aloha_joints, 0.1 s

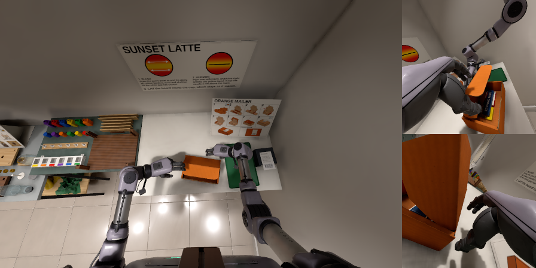R joints 6 -2 72 52 -71 -91, 415 -91 70, 7 26 -96, 24 93 27, 82, tips 15 -2 124, 25 95 125, 5 95 126, -11 40 66, -27 37 59. L joints -20 15 120 75 -76 -57, 295 121 237, -4 -49 -87, -40 81 -44, 70, tips 15 -4 125, 24 -89 125, 5 -89 126, -11 -40 66, -27 -38 60. Torso joints 739. Base. Camera 216 -1 976, 36 -1 -93, -2 -100 0
[-0.347, 0.257, 2.103, 1.302, -1.329, -0.997, 0.73, 0.015, -0.004, 0.125, 0.024, -0.089, 0.125, 0.005, -0.089, 0.126, -0.011, -0.040, 0.066, -0.027, -0.038, 0.060, 0.103, -0.034, 1.262, 0.916, -1.243, -1.582, 0.85, 0.015, -0.002, 0.124, 0.025, 0.095, 0.125, 0.005, 0.095, 0.126, -0.011, 0.040, 0.066, -0.027, 0.037, 0.059, 0.739, 0.000, 0.000, 0.000]

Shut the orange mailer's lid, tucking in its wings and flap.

[-0.241, 0.085, 2.068, 1.148, -1.541, -0.847, 0.73, 0.015, -0.004, 0.125, 0.024, -0.089, 0.125, 0.005, -0.089, 0.126, -0.011, -0.040, 0.066, -0.027, -0.037, 0.059, 0.115, -0.063, 1.216, 0.896, -1.213, -1.605, 0.85, 0.015, -0.001, 0.125, 0.025, 0.094, 0.125, 0.005, 0.095, 0.126, -0.012, 0.040, 0.066, -0.027, 0.037, 0.059, 0.739, 0.000, 0.000, 0.000]
